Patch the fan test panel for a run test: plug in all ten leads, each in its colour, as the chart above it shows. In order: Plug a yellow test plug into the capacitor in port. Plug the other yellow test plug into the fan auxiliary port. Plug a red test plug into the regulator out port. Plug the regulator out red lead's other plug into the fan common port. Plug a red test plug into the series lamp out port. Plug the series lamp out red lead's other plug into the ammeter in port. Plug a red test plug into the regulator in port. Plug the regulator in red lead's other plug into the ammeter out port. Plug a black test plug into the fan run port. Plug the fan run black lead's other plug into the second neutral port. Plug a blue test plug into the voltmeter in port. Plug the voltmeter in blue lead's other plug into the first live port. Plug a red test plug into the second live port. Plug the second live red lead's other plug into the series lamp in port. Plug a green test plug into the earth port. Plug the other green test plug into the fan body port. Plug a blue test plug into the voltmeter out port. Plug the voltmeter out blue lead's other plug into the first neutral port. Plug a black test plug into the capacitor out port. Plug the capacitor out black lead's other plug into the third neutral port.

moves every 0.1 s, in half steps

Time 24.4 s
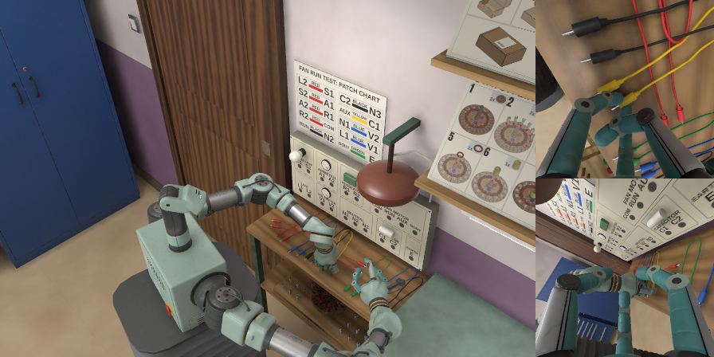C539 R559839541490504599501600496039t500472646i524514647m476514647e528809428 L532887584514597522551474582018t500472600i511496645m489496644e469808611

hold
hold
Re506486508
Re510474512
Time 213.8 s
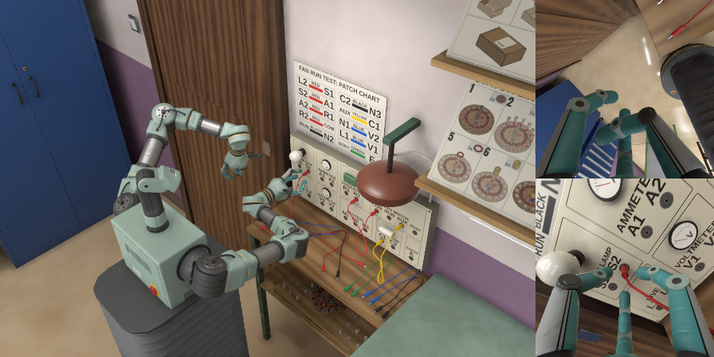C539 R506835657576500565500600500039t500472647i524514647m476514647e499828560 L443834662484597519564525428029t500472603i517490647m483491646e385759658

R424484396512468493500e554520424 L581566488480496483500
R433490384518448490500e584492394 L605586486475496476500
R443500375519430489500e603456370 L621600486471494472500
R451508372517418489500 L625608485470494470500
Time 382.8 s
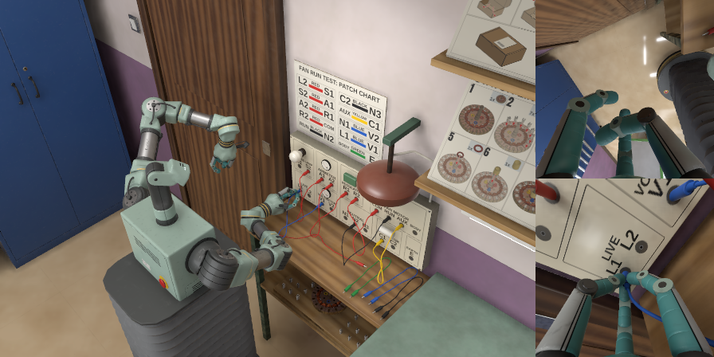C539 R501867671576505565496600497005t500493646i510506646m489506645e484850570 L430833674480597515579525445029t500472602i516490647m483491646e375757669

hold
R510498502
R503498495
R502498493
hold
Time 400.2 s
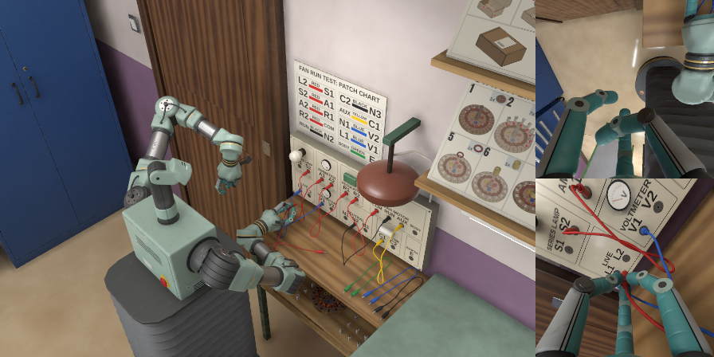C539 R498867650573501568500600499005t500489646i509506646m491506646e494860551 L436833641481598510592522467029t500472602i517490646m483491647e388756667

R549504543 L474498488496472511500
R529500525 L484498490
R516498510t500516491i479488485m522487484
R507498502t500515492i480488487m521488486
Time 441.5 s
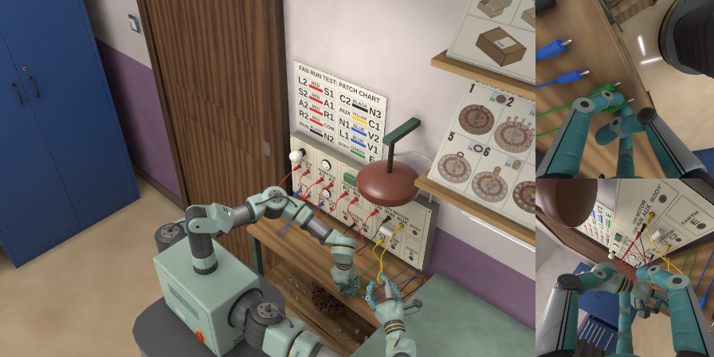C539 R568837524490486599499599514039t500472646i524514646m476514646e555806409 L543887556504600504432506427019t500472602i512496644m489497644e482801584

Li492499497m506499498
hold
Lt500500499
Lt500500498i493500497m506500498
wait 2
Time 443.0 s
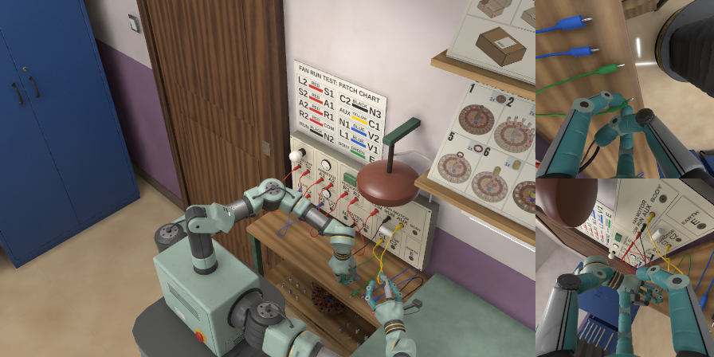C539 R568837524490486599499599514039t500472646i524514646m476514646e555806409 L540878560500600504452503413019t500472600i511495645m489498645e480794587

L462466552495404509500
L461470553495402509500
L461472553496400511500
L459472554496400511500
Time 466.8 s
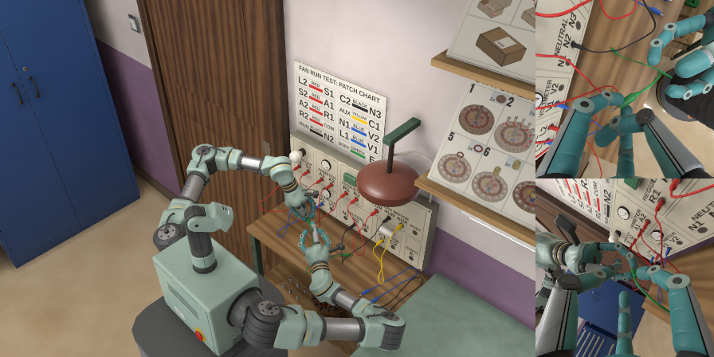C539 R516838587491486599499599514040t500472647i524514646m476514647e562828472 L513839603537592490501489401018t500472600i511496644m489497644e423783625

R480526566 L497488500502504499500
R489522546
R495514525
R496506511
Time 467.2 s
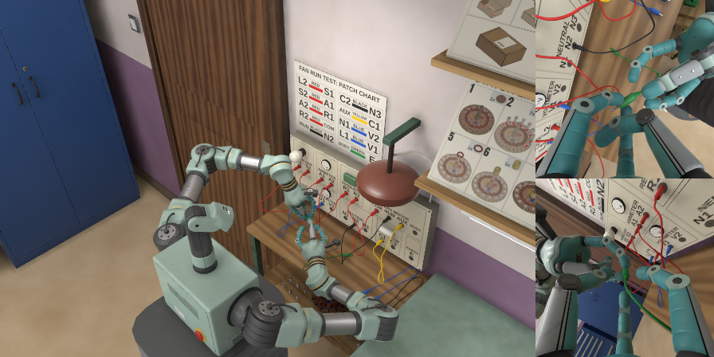C539 R514841594491486599499599514040t500472647i524514646m476514647e559831481 L513838604537592490500490401018t500472600i511496644m489497644e422783625

hold
hold
L500498497
hold
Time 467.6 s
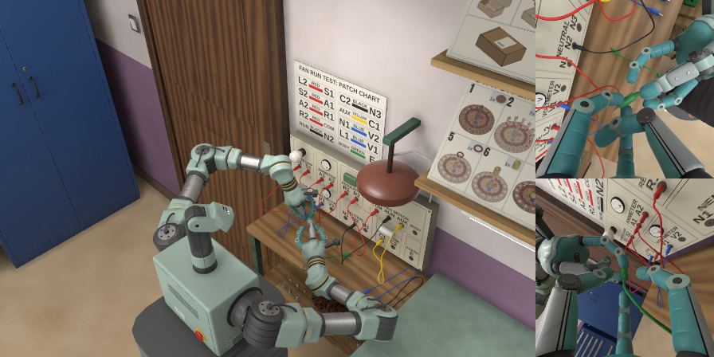C539 R514841595491486599499599514040t500472647i524514646m476514647e559831481 L513838604537592490500490401018t500472600i511496644m489497644e422783625

hold
hold
R500496497 L500498497
R502496496 L501498494
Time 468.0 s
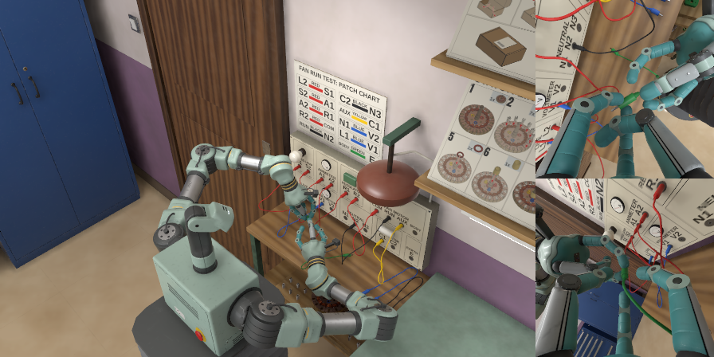C539 R514841595491486599499599514040t500472647i524514646m476514647e559831481 L513839604537592490500490401018t500472600i511496644m489497644e422783625

hold
hold
hold
hold
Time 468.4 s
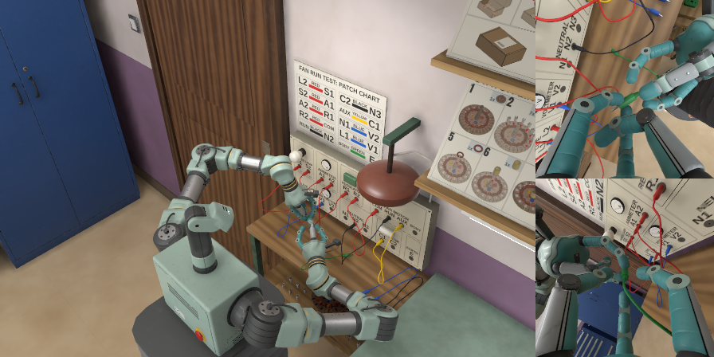C539 R515841594491486599499599514040t500472647i524514646m476514647e559831481 L513839603537592490500490401018t500472600i511496644m489497644e422783625

hold
hold
hold
hold
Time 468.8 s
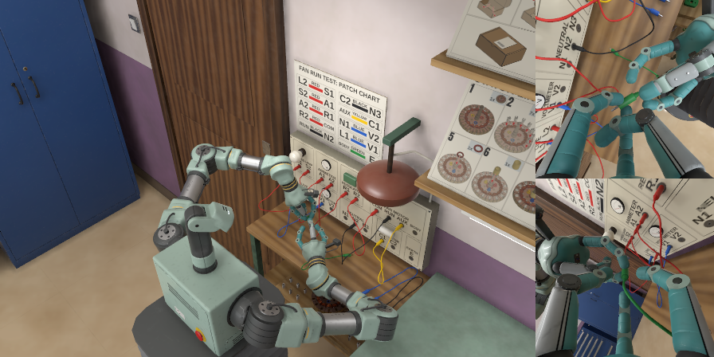C539 R515841594491486599499599514040t500472647i524514646m476514647e559831481 L513839603537592490500490401018t500472600i511496644m489497644e422783625

hold
hold
hold
hold
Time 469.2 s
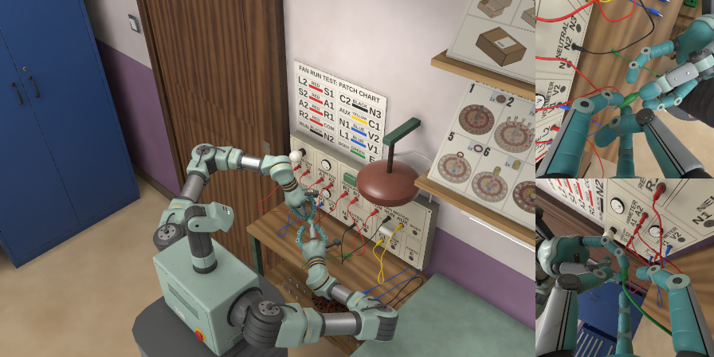C539 R515841594491486599499599514040t500472647i524514646m476514647e559831481 L513839603537592490500490401018t500472600i511496644m489497644e422783625

hold
R498496501500500497500t500505500i496498500m504498500
R498496507499502493500
R499494514498502488500t500505500i496498500m504498500
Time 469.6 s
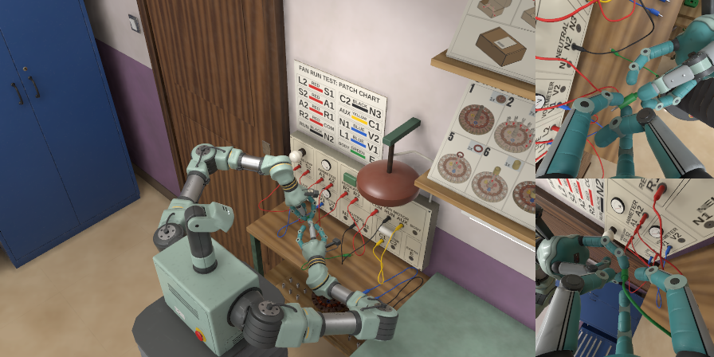C539 R515841595491486599501599514032t500477647i521512646m479512647e559831481 L513839603537592490500490401018t500472600i511496644m489497644e422783625

R498494520497504484500t500505500i496498500m504498500
R497494518497502484500t500505500i496498500m504498500
R497494515500502487500t500505500i496498500m504498500
Rt500505500i496498500m504497500
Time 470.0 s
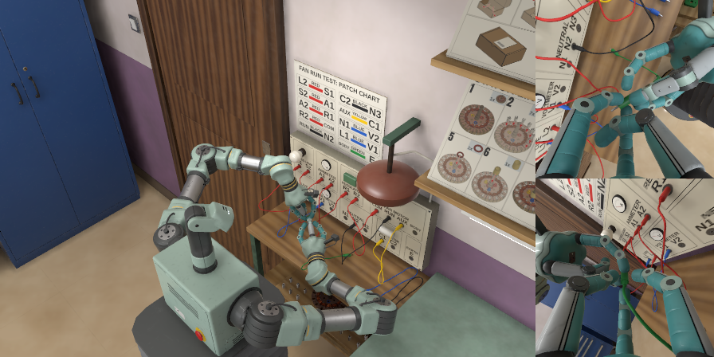C539 R514841598491488599508599513021t500483647i517510646m483510647e559829485 L513839603537592490500490401018t500472600i511496644m489497644e422783625

Rt500505500i496498500m504497500
Rt500505500i496498500m505497500
R499496498499500498500t500505500i496498500m505498500
Rt500505500i496498500m505498500
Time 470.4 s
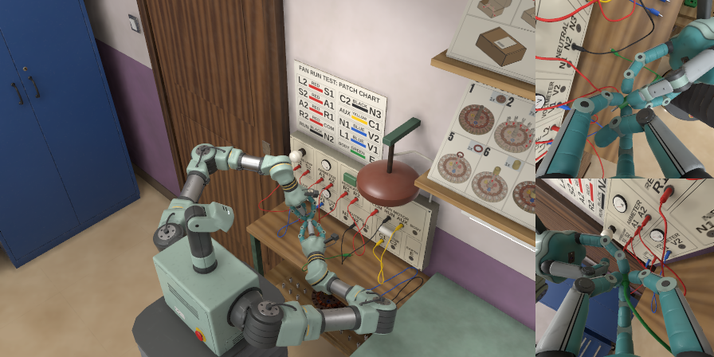C539 R514841598491488599509599513011t500488647i512507647m488507647e559828485 L513839603537592490500490401018t500472600i511496644m489496644e422783625

Rt500500499i496498500m505497500
R499498498t500501500i499499500m502498499
Rt500510495i489493493m512493492
Rt500519489i479488485m522488484
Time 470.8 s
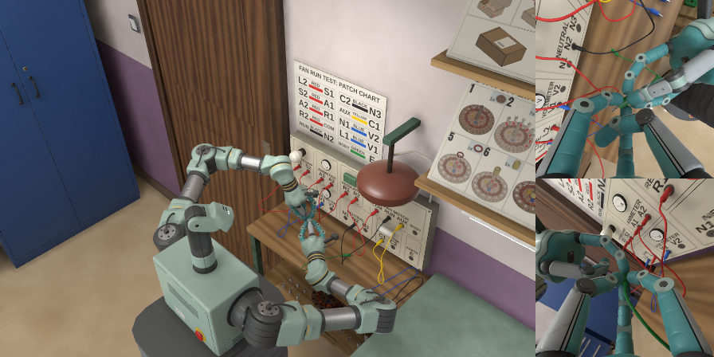C539 R514841598491488599510599513007t500490647i511506646m490506647e559828485 L513839603537592490500490401018t500472600i512496644m489496644e422783625

Rt500524484i473485478m528484477
Rt500523485i474485479
Rt500519489i476487483m525486482
Rt500515492i481490488m520489487
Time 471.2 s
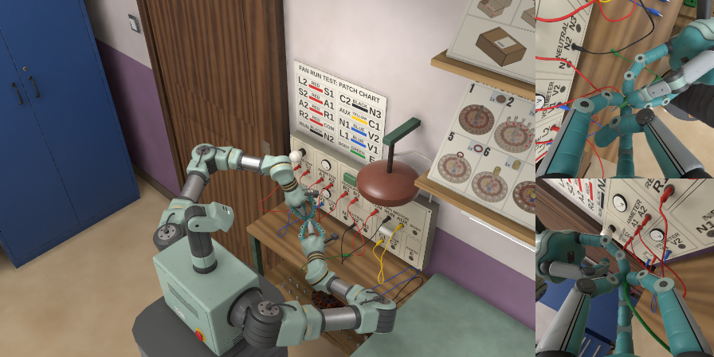C539 R514841598491488599510599513005t500491646i510506646m490506646e559828486 L513839603537592490500490401019t500472600i512496644m489496644e423783625

hold
L499496498
Rt500516491
Lt500500502i502498499m499498499
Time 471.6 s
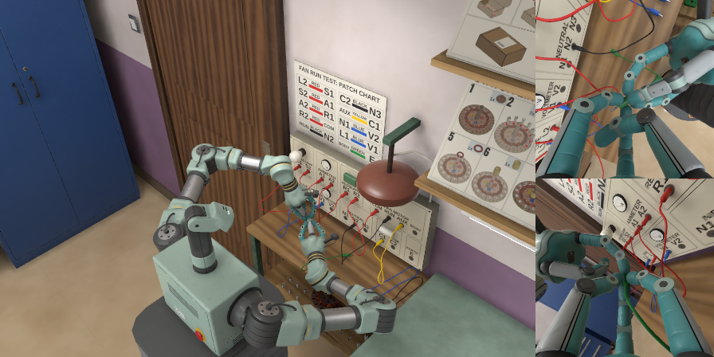C539 R514841598491488599509599513006t500490646i511506646m490506646e559828485 L513839603537592490500490401019t500472600i512496644m489496644e422783625

Li508495499m492495499
hold
Lt500500499i509495500m492495499
Lt500500498i502498502m497497502
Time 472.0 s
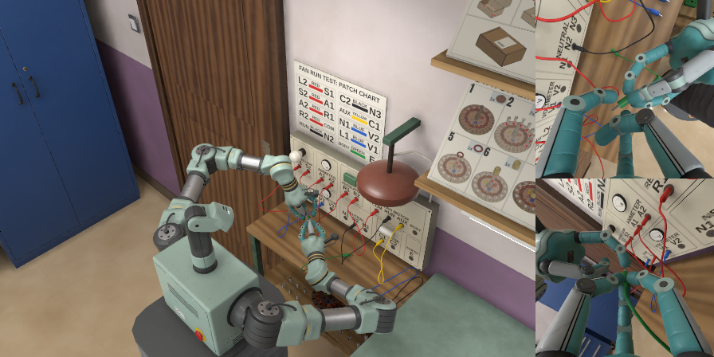C539 R514841598491488599509599512006t500491646i511506646m490506646e559828485 L513839603537592490500490401032t500472601i520490644m481491643e422783625

Li498499503m500499503
Lm502500503
Lt500500501i497501501m503501502
hold
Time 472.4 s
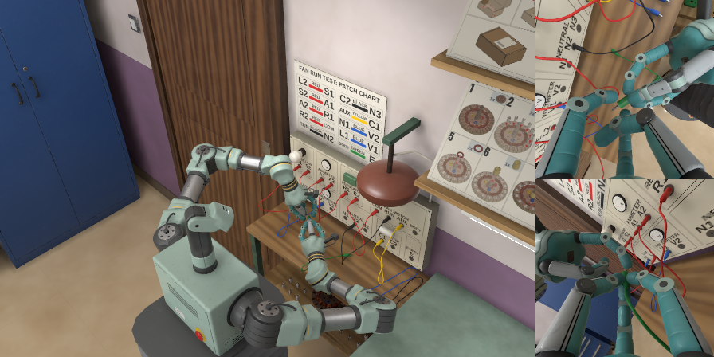C539 R514841598491488599509599512006t500491646i511506646m490506646e559828485 L513839603537592490500490401029t500472601i517490646m482490646e422783625

hold
Lt500500501m501500500
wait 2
L498486507
R499494498 L496474517
R500480503501502502500 L490460529497498497500
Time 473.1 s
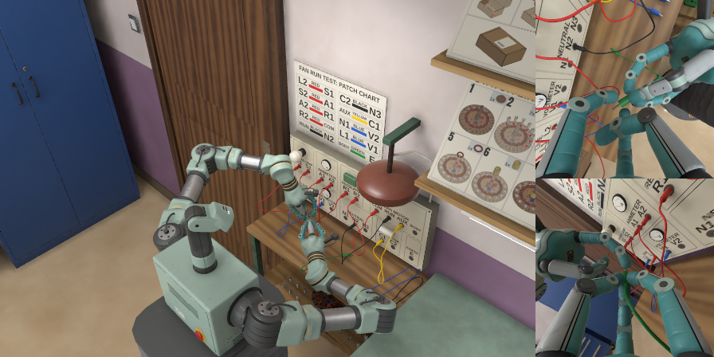C539 R514841598491488599509599512006t500491646i511506646m490506646e559828485 L513838604537592490500490401028t500472602i517491646m483491647e422782625

R499460508504504502500 L484456537496498495500
R499426521508508504500 L477462538495494494500
R500396531511512504500e498462541 L470474533495492494500
R500370541512516505500e496446555 L466488528492490494500
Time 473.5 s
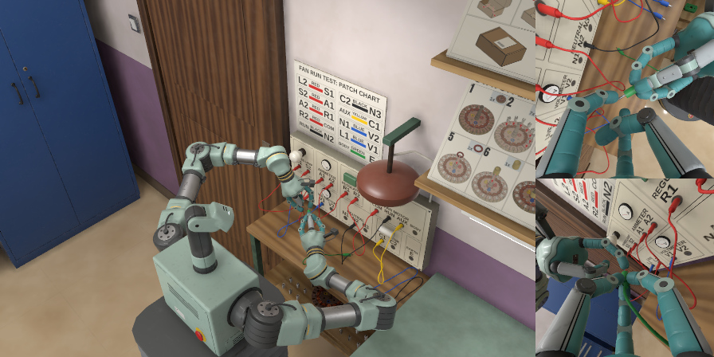C539 R515833601494485599508599515006t500491646i511506646m490506646e559825488 L510832610540591489502488401029t500472602i518490647m483491647e417781626

R504354546512520505500 L464496522491490492500i498500500
R503348547514520507500 L463498521490490491500
R503346547514520507500 L463498521490490491500i499500500
R503344547514520507500 L463498521490490491500
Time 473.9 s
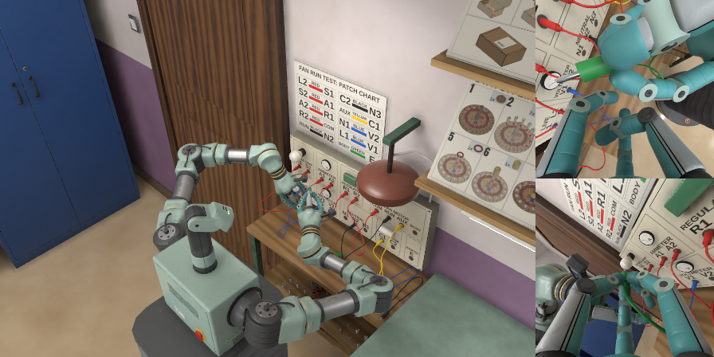C539 R516812608504479598507598521006t500491646i511506646m490506646e558816497 L505832613544589487506482402028t500472602i516490647m483491647e409784627

R503346544514520507500e478430565 L464498519488490492500
R508362535514518507500e479432556 L464500519488490492500
R516388516511518507500e485444538 L464498519489490493500
R532438482507518505500e503480500 L464500519489488493500
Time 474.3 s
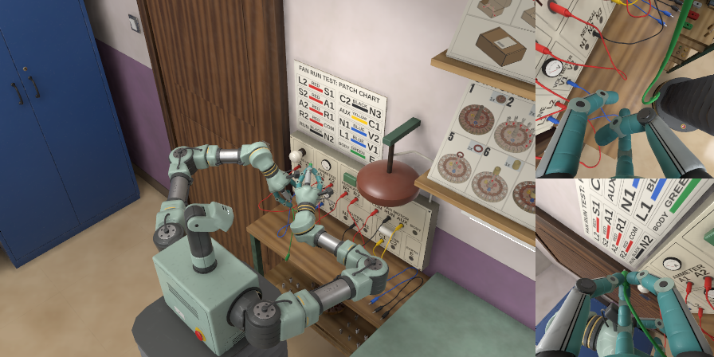C539 R517791615514473595506596527006t500491646i511506646m490506646e555806506 L500832617549586484511476403028t500472602i516490647m483491647e401787628

R545486447501518504500e517510468 L464498519489488496500
R560532416497518503500e533536431 L466498518490488498500
R568560397495518504500e540548410 L466498518492490499500
R573576387494518502500 L466498518494490502500
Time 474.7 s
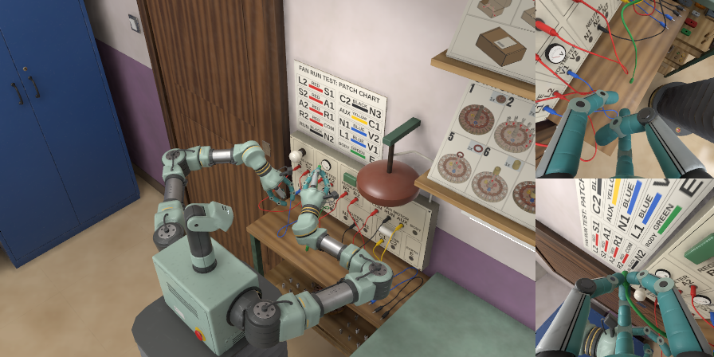C539 R525791606524474594506596526006t500491646i511506646m490506646e559809499 L495832620552584483516471406028t500472602i516490647m483491647e394789627

R573582385493516504500 L464500519495488504500
R573584385493516504500t500517490i478488484m523487483 L465498521496488508500
R573584385493516504500t500516491i479489486m521488485 L465498521498486510500
R572586383493516504500 L465496521500486513500
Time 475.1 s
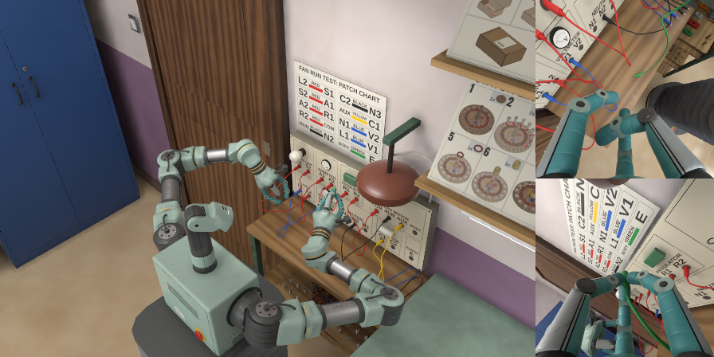C539 R536804589532478592507597521006t500491646i511506646m490506646e564817482 L490832623550585484522469407028t500472602i516490647m483491647e390789627

R574584382491518502500t500515492i480490487m520489486e515534374 L466496518502486514500
R574582376488520505500e511522369 L466498518501486517500
R576576369484522508500 L466498518504486520500
R580568361480524514500 L467498520504484523500
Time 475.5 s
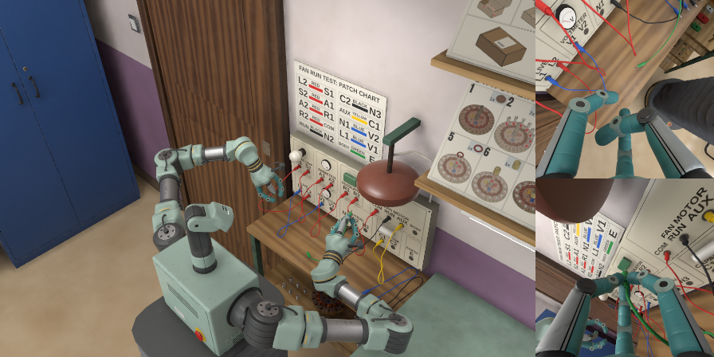C539 R548817572541484590506599515006t500491646i511506646m490506646e566822462 L484832627544589488531472409028t500472602i516490647m483491647e388787626

R579566357477528516500 L467498520506484526500
R576572366476530515500 L467496520509484526500
R572588383477532514500e485504403 L467496520511482529500
R564616418481534511500t500516491i479489486m522488485e482530447 L467496520513482531500
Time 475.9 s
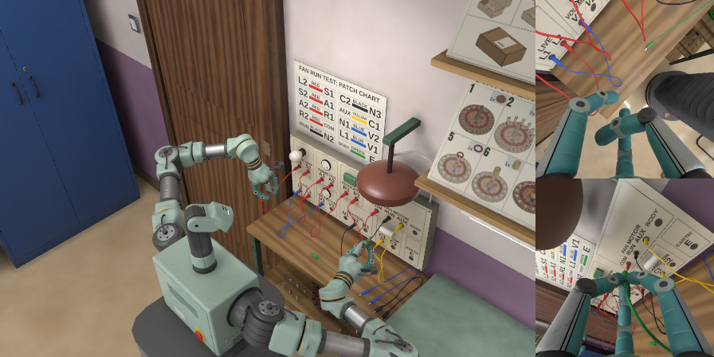C539 R560828552554497584500600503006t500491646i511506646m490506646e565821443 L479833630533594494542480411028t500472602i516490647m483491647e390783626

R557642447486534509500t500515492i480490487m520489486e480556485 L467498520514482533500
R552656475489532506500 L467498520514480533500
R550658492494530502500 L467498520514480533500
R554636512497526500500 L468498518517480533500
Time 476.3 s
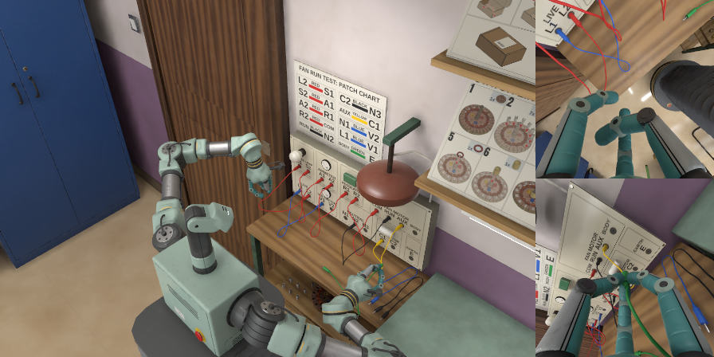C539 R569850545567505574496600497006t500491646i510506646m490506646e561830441 L474833633517598503553493415028t500472602i516490647m483491647e394779626

R561606530499520498500 L467496520517480533500
R571570551t500516491i479489486m522488485e496526563 L467498520517480533500
R579544564t500519488i477487483m524486482e505504569 L467498520516480531500
R583526572500502500500t500521486i474485480m527484479e509492570 L468498518516480528500
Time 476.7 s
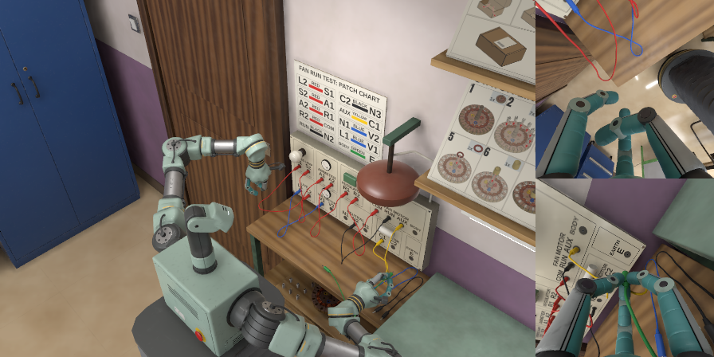C539 R579864551573505568497600497006t500491646i510506646m490506646e560837449 L469833637500599512561509421028t500472602i516490647m483491647e398774625

R580516571t500522486i473485479m528484478e509488568 L470498517515480527500
R567508562 L475498513514484523500
R550504547 L479498509511488519500
R530502527 L485498504507492512500
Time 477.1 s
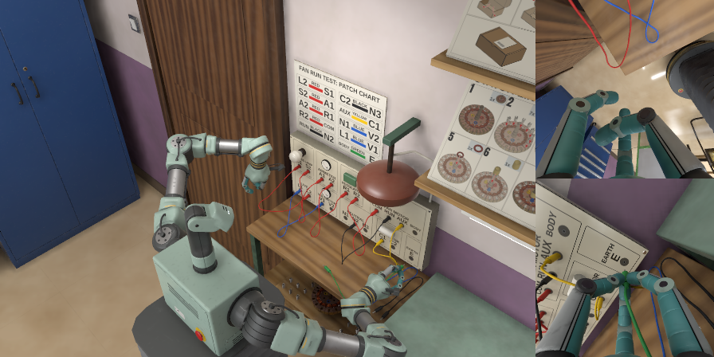C539 R590867561573504568497600497005t500491646i510506646m490506646e561836458 L465833639486597517565522428028t500472602i516490647m483491647e402771624

Rt500519488i476486482m525485481
R505498503t500515491i481489487m520488486
hold
hold
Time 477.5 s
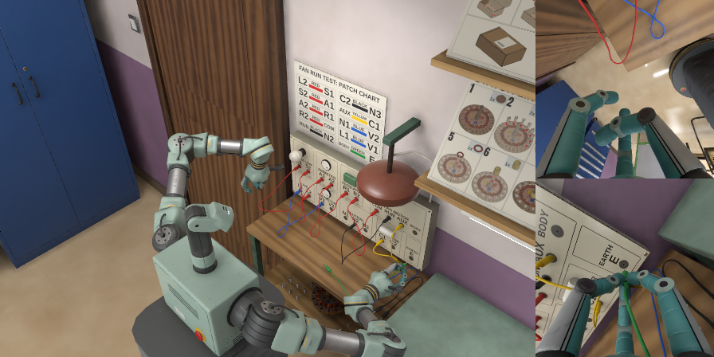C539 R592867563573505568496600497006t500491646i511506646m490506646e561835460 L463833640483597519566526430028t500472602i516490647m483491647e403770624

hold
R504496505
R509496511
R517496517500502500500
R521496522
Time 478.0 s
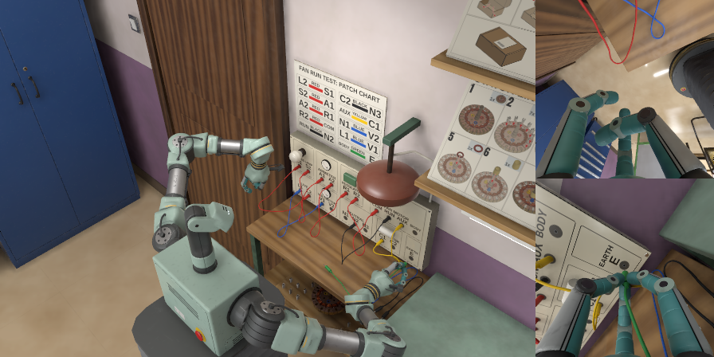C539 R593867564573505568497600497006t500491646i511506646m490506646e561835461 L463833640483597519566526430028t500472602i516490647m483491647e403770624

R522498523
R522498521
R521498519
R521496519
